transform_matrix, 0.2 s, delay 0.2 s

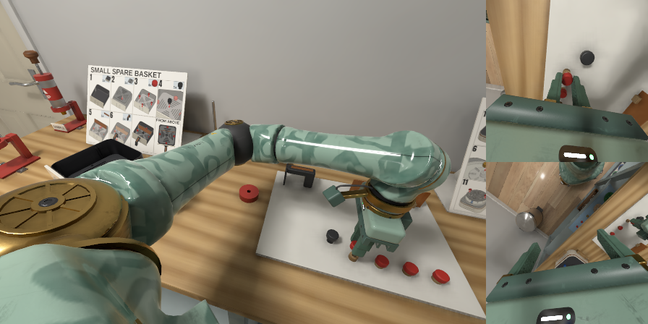R 347 -222 349, 0 0 -100, 0 100 0, 110. L 472 104 61, -1 -1 -100, 83 55 -1, 19. Base. Head 52 37. Camera 144 68 449, 49 62 -61, 78 -62 0
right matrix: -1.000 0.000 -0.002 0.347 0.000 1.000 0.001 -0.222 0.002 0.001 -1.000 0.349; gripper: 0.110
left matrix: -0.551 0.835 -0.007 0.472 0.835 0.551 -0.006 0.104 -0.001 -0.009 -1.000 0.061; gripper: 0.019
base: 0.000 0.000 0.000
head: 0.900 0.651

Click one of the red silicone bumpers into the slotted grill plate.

right matrix: -1.000 0.000 -0.001 0.347 0.000 1.000 0.000 -0.222 0.001 0.000 -1.000 0.349
left matrix: -0.531 0.847 -0.007 0.436 0.847 0.531 -0.006 0.166 -0.001 -0.009 -1.000 0.116; gripper: 0.000
